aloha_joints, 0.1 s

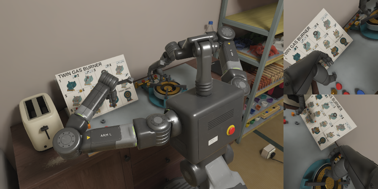R joints 129 34 -98 119 85 -69 62, 442 -37 186, -2 -4 -100, 89 46 -4, 36, tips 15 21 125, 24 72 126, 6 72 126, -10 40 66, -22 39 59. L joints 104 74 -71 132 81 -80 44, 421 251 168, 0 0 -100, -97 26 0, 34, tips 15 -23 124, 23 -71 126, 6 -71 126, -10 -40 66, -22 -39 60. Torso joints 185. Base. Camera -426 557 847, 71 -40 -59, -53 -85 -5
[1.815, 1.292, -1.242, 2.296, 1.418, -1.390, 0.765, 0.35, 0.015, -0.023, 0.124, 0.023, -0.071, 0.126, 0.006, -0.071, 0.126, -0.010, -0.040, 0.066, -0.022, -0.039, 0.060, 2.253, 0.591, -1.707, 2.075, 1.486, -1.203, 1.075, 0.37, 0.015, 0.021, 0.125, 0.024, 0.072, 0.126, 0.006, 0.072, 0.126, -0.010, 0.040, 0.066, -0.022, 0.039, 0.059, 0.185, 0.000, 0.000, 0.000]

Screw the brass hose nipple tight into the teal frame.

[1.814, 1.292, -1.242, 2.295, 1.417, -1.390, 0.764, 0.35, 0.015, -0.022, 0.124, 0.023, -0.072, 0.126, 0.006, -0.071, 0.125, -0.010, -0.040, 0.066, -0.021, -0.039, 0.060, 2.200, 0.657, -1.682, 2.129, 1.471, -1.107, 0.931, 0.38, 0.015, 0.021, 0.125, 0.024, 0.073, 0.126, 0.006, 0.072, 0.126, -0.010, 0.040, 0.066, -0.021, 0.039, 0.059, 0.185, 0.000, 0.000, 0.000]
